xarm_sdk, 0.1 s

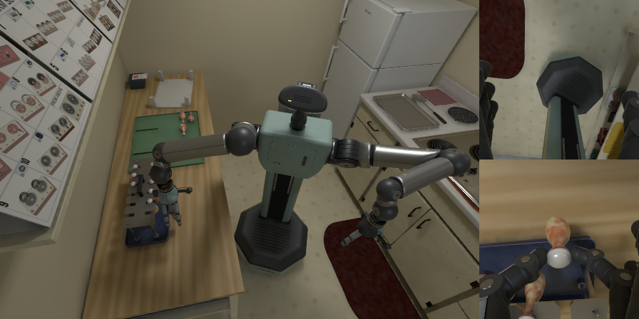R 432 -445 168, -1 2 -100, 92 40 0, 18, tips 0 -19 144, 23 78 145, 0 17 146, -23 78 145. L 354 341 131, 0 0 -100, 48 -88 0, 126, tips 0 76 145, 23 -74 147, 0 -74 147, -23 -74 147. Base. Camera 922 -38 1106, -66 -16 -74, -25 97 1
right.set_servo_cartesian([432.3, -444.6, 168.0, -179.9, -1.2, 113.7])
right.set_gripper_position(122)
right.move_thumb(0.0, -19.2, 144.3)
right.move_index(23.0, 77.8, 145.4)
right.move_middle(0.0, 16.6, 145.8)
right.move_ring(-23.0, 77.8, 144.8)
left.set_servo_cartesian([353.9, 341.1, 131.2, -179.8, 0.0, 28.8])
left.set_gripper_position(850)
left.move_thumb(0.0, 75.7, 144.9)
left.move_index(23.0, -74.1, 146.5)
left.move_middle(0.0, -74.1, 146.5)
left.move_ring(-23.0, -74.1, 146.5)
base.move(0.0, 0.0, 0.0)

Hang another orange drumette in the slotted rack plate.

right.set_servo_cartesian([441.9, -465.1, 170.3, -180.6, -0.7, 113.7])
right.set_gripper_position(24)
right.move_thumb(0.0, -12.0, 142.0)
right.move_index(23.0, 78.5, 145.0)
right.move_middle(0.0, 4.9, 141.6)
right.move_ring(-23.0, 77.5, 145.0)
left.set_servo_cartesian([354.5, 341.5, 130.7, -179.8, 0.0, 28.8])
